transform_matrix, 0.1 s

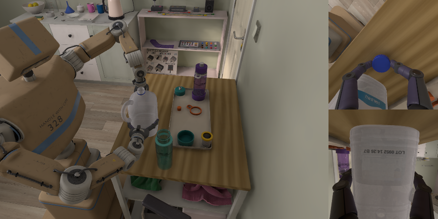R 413 145 87, -9 97 -21, -100 -9 0, 126, tips 0 -74 145, 0 72 147. L 369 326 33, 0 0 -100, 67 74 0, 35, tips 0 22 145, 0 -30 146. Base. Camera 658 -609 847, -13 74 -66, 99 15 -3
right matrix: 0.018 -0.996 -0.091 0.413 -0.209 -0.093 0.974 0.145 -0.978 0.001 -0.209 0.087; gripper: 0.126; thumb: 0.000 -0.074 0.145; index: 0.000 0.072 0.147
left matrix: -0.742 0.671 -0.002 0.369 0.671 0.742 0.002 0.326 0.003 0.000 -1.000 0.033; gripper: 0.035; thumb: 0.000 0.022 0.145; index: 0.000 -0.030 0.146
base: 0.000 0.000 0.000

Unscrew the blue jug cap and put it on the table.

right matrix: 0.017 -0.996 -0.091 0.413 -0.208 -0.093 0.974 0.144 -0.978 0.002 -0.209 0.086; gripper: 0.114; thumb: 0.000 -0.048 0.151; index: 0.000 0.035 0.152
left matrix: -0.712 0.702 -0.003 0.365 0.702 0.712 0.001 0.324 0.003 -0.001 -1.000 0.019; gripper: 0.020; thumb: 0.000 -0.009 0.129; index: 0.000 0.018 0.121
